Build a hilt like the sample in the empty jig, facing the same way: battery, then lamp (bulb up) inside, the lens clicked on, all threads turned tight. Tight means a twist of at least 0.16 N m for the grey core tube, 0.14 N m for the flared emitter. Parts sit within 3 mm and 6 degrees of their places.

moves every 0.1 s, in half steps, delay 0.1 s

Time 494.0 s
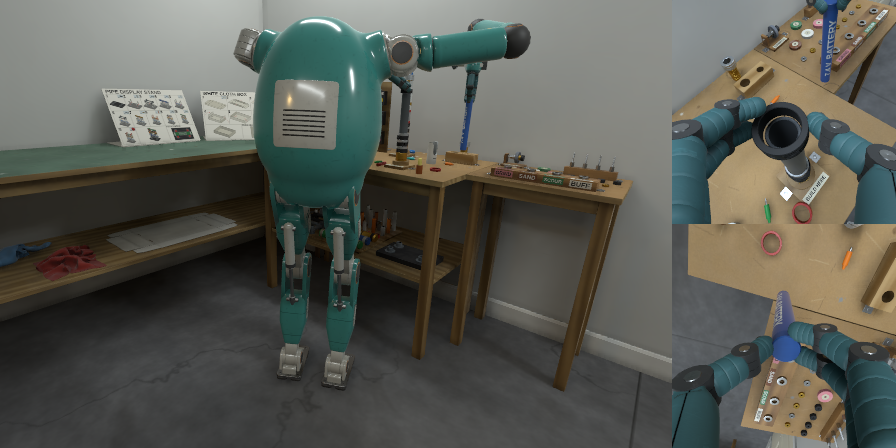C519 R626502639500600500535500594012t500484644i512511645m488515646e629462566 L568496655582557512501519402035t500526645i512478645m488469647e456489673

L500508500
L500508500
L500510500e500514496
L500510500
Rt500533480 L500508500
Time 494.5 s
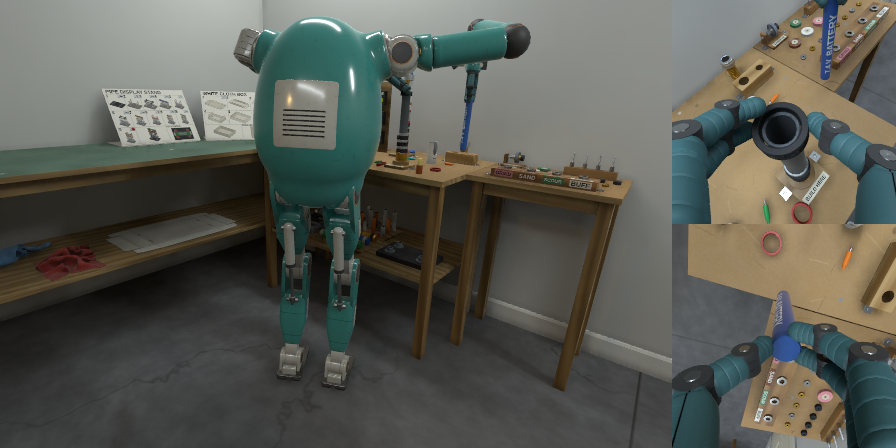C519 R626502639500600500535500594012t500484644i512511645m488515646e629462566 L568498655582557512501519402035t500526645i512478645m488469647e456491673

L500506500
hold
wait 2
Lt500495500i500499501m500508499
Lt500496500m500507499
Lt500497500i500498501m500506499
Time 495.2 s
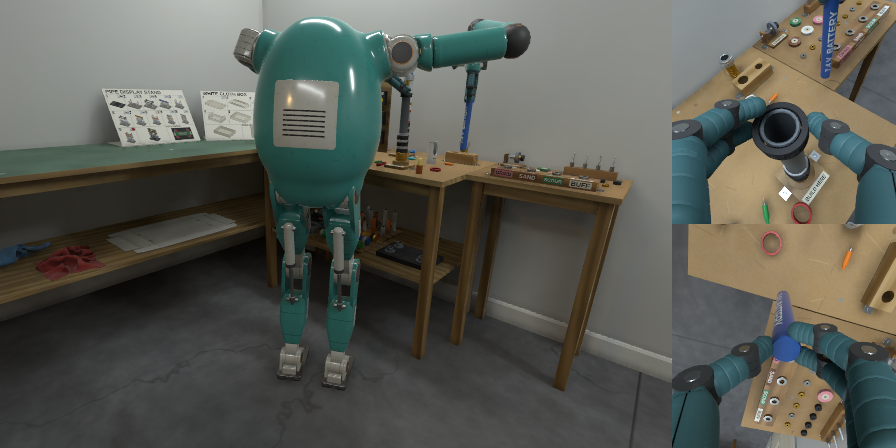C519 R626502639500600500535500594012t500484644i512511645m488515646e629461566 L568499655582557512501519402035t500526645i512478645m488469647e456492673

hold
Lt500497499m500505499
Li500499500
hold
Lt500497499i500499500
hold
Lm500504499
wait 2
L500502500
L501506502
L501510502
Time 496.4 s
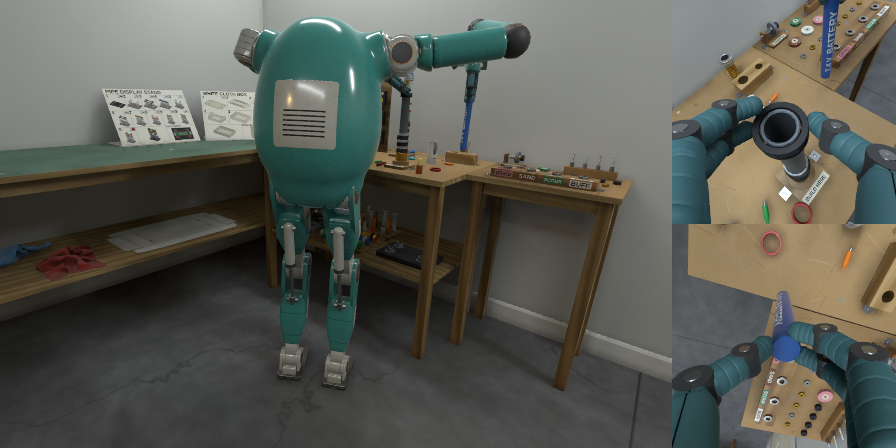C519 R626502639500600500535500594012t500484644i512511645m488515646e629461566 L568499655582557512501519402037t500527646i512475646m488469647e456492673

L500510500
L500510500
L500510500
L500510500
L500510500
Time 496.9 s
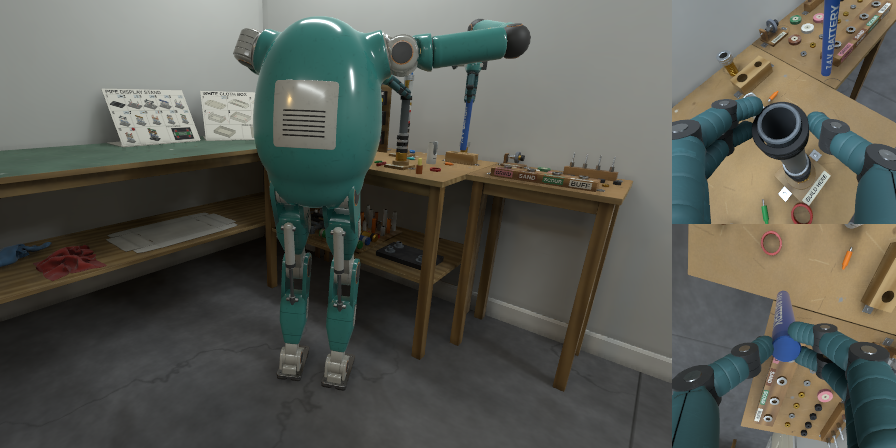C519 R626502639500600500535500594012t500484644i512511645m488515646e629461566 L568502655582557512501519402037t500527646i512475646m488469647e455494672

L500510500
L500510500
L500508500
L500508500
L498508501
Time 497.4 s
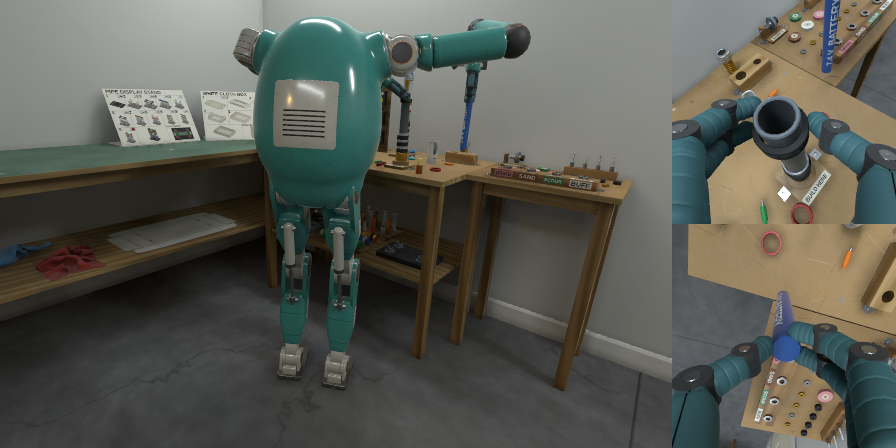C519 R626502639500600500535500594012t500484644i512511645m488515646e629461566 L568505655582557512501518402037t500527646i512475646m488469647e455495672

hold
hold
hold
L500516500
L500534500
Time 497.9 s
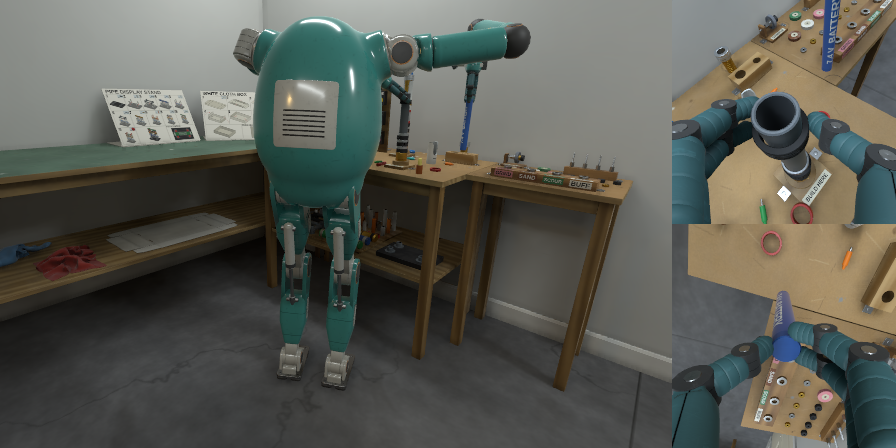C519 R626502639500600500535500594012t500484644i512511645m488515646e629461566 L568506655582557512501518402037t500527646i512475646m488469647e454496672

L500550500
L500552500
L500556500
L500554500
L500556500
